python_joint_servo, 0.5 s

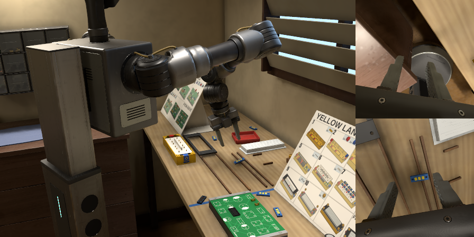R joints 103 21 -124 125 -68 -20 -49, 459 -206 865, 25 -11 -96, 83 -48 27, 59. L joints 103 48 -119 137 -71 -8 8, 369 303 881, 0 0 -100, 21 -98 0, 37. Torso joints 715. Base. Camera -565 -1069 1415, 62 71 -32, 74 -67 -6
right.servo_j([1.795, 0.359, -2.167, 2.190, -1.185, -0.342, -0.847])
right.gripper.move(0.059)
left.servo_j([1.795, 0.833, -2.069, 2.389, -1.231, -0.135, 0.136])
left.gripper.move(0.037)
torso.move(0.715)
base.move(0.000, 0.000, 0.000)

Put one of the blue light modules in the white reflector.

right.servo_j([1.733, 0.445, -2.213, 2.157, -1.162, -0.452, -0.949])
left.servo_j([1.796, 0.832, -2.069, 2.391, -1.232, -0.136, 0.139])
